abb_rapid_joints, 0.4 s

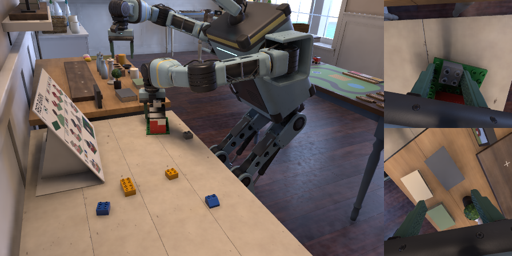R joints 144 47 -99 86 104 -97 -32, 565 -306 243, 1 0 -100, 95 -32 0, 77. L joints 116 2 -97 80 -95 81 -28, 501 -57 23, 0 -1 -100, -96 28 0, 45. Torso joints 323. Base. Camera 857 1115 561, -38 -81 -44, -91 41 3
T_ROB_R: MoveAbsJ [144.3,47.2,-99.2,86.5,104.2,-97.2,-32.1], vmax, fine, tool0;
T_ROB_R: g_MoveTo 77.4;
T_ROB_L: MoveAbsJ [116.3,2.4,-96.6,79.6,-94.8,81.4,-28.2], vmax, fine, tool0;
T_ROB_L: g_MoveTo 45.3;
Set_torso [323.3];
Set_base [0.0,0.0,0.0];

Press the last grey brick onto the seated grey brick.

T_ROB_L: MoveAbsJ [121.2,3.2,-92.8,81.9,-90.9,86.2,-27.4], vmax, fine, tool0;
T_ROB_L: g_MoveTo 45.4;
Set_base [0.1,0.3,0.0];
